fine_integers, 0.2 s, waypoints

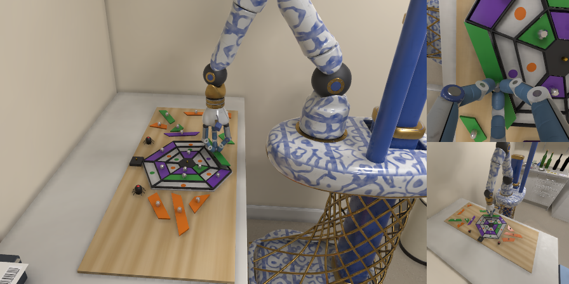R 395 -8 55, -3 7 -100, 93 -36 -6, 7, tips 0 -13 147, 9 6 147, -10 6 146. Base. Camera 348 993 675, 5 -86 -51, -100 -7 2
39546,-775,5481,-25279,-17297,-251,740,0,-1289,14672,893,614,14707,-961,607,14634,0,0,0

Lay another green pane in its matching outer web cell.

39479,-832,4641,-25440,-17247,-843,0,-100,-487,14272,77,-195,14192,-437,281,14330,-3,6,0
